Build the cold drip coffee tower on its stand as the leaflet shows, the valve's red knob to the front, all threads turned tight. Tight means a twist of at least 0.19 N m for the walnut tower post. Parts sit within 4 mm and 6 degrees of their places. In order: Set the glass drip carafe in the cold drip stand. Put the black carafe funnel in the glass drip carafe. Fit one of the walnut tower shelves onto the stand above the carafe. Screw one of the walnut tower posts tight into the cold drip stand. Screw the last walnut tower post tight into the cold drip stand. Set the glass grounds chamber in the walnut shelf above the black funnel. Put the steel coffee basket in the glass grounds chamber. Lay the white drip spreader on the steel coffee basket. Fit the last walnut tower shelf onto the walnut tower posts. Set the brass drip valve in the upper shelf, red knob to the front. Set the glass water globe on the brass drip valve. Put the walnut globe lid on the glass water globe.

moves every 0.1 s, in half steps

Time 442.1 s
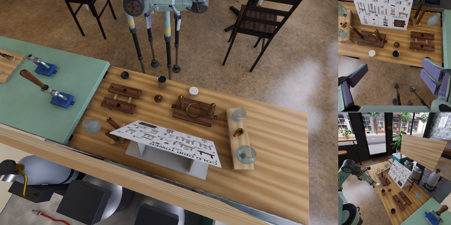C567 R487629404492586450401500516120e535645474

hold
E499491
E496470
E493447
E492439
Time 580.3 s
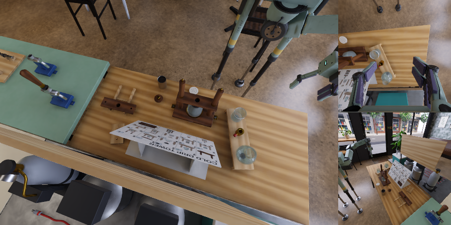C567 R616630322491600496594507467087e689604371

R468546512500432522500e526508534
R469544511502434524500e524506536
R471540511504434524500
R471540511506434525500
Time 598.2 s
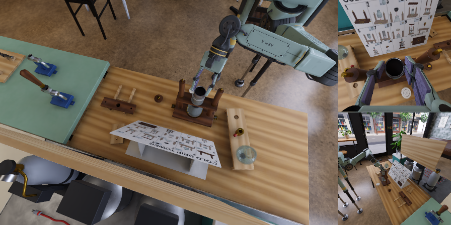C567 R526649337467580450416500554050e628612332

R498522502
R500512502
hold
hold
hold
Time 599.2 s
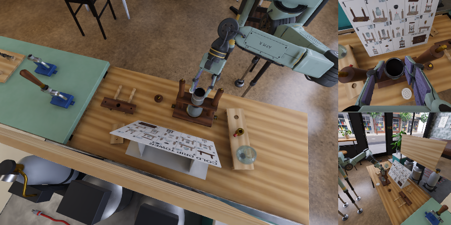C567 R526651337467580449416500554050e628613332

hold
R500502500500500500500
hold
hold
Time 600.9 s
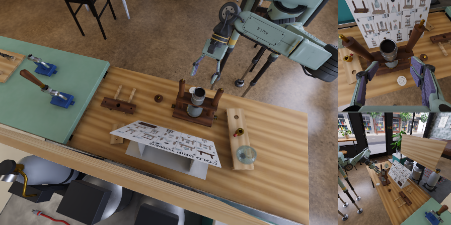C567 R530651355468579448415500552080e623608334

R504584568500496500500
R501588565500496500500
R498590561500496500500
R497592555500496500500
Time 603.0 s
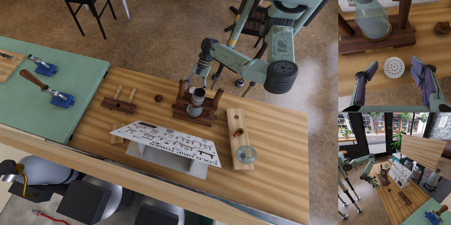C567 R527703369472579445412501547081e594625333

hold
R500498500500500502462
hold
R500500500
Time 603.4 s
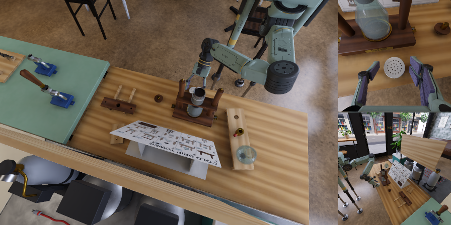C567 R527703369471579445412500547074e595625333

hold
hold
hold
hold
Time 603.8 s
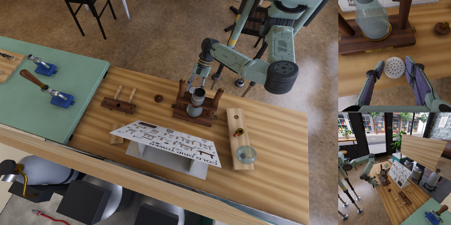C567 R527703369471579446412500547051e595625333

hold
hold
R500500500500500500490
hold
hold
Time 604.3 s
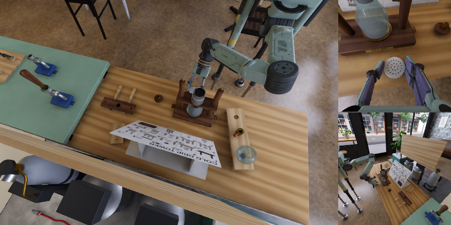C567 R527703369471579446412500547051e595625333

hold
hold
R500480500
R500460500
R500448500
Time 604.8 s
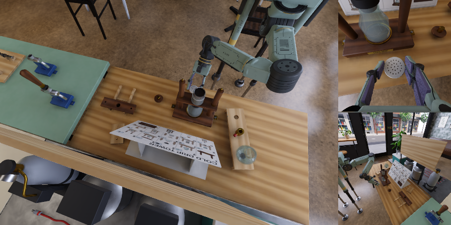C567 R527699369471579446412500547051e596623333

R500442500
R502426500
R504410499500502500500
R506398499500504500500
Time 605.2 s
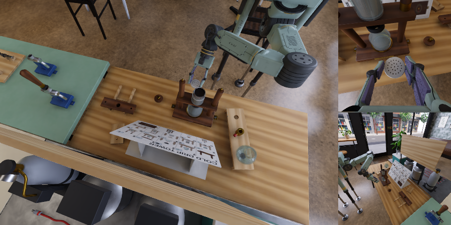C567 R528681369470579446412499548051e601616333

R507396495
R509396490500504498500
R507392485
R505398473500504500500
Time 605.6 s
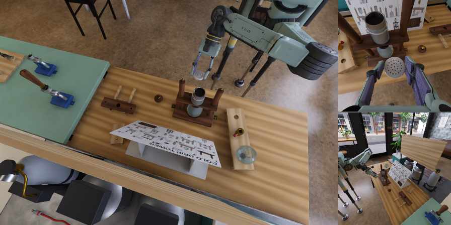C567 R529659367469579447413500550051e610606335

R501402457
R497414438500504500500
R493432424
R488454409498504500500
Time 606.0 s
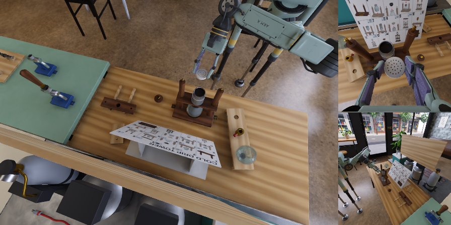C567 R529643354468579448415500552051e621604335

R485474403
R487494413498502502500
R489506433498502502500
R494516463
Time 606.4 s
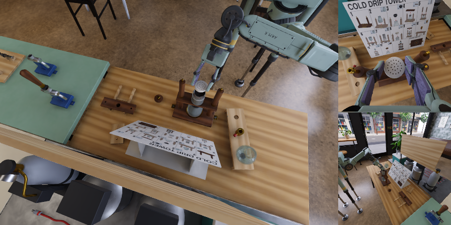C567 R526642337467579448416500554051e628608334

R498520486
R500516500
R500510502
hold
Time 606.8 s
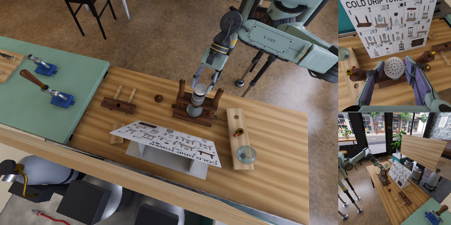C567 R526645337466578448416500554051e629609333

hold
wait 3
R500506498
R500512498e499512496
R500514498
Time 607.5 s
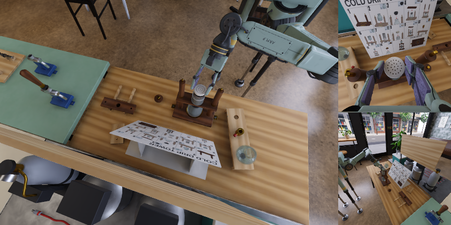C567 R526646337466579448416500554051e629610333

R500514500
R500514500
R500514500
R500510500
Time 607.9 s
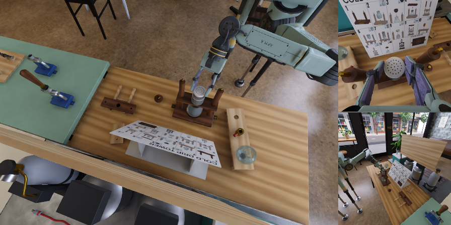C567 R526649337466578448416500554051e629612333

hold
hold
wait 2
R500502500502500502518
hold
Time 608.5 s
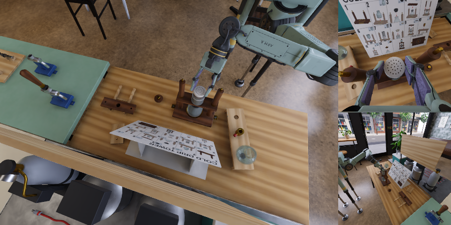C567 R526649337466579448416499554053e629612332

R500502500500500500500
hold
hold
hold
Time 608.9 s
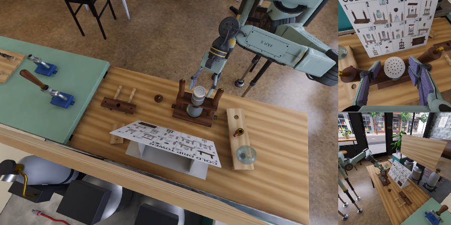C567 R526649337466578448416499554069e629612332

R503490504
R506474511
R512462520500502498500
R515462526501504496500
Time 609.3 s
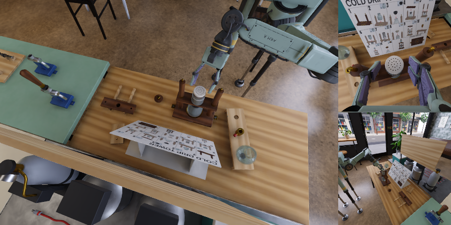C567 R528644340466579448416500555069e629610333

R516476536502510489503
R520500545503516483500
R527520548503522479506
R542530542504524477500
